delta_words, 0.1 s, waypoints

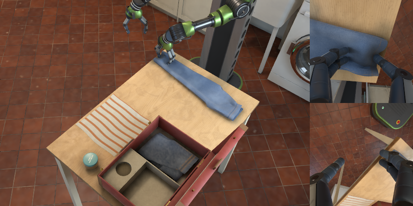R -49 1204 1457, 12 99 -9, 99 -12 1, 76, tips 0 -46 146, 12 47 147, -12 47 146. L 112 1302 1344, 1 100 -1, -78 2 63, 54, tips 0 35 145, 12 -36 146, -12 -36 147. Base. Camera 1323, 4 79 62, 100 -5 0

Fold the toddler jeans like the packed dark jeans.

R left 2 down 17 away 8 tipnear 5 cw 9 tipright 10 close 4t500503500i500497500m500497500 L down 1 tipaway 0 close 1t500501500i500502500m500503500 B500500500
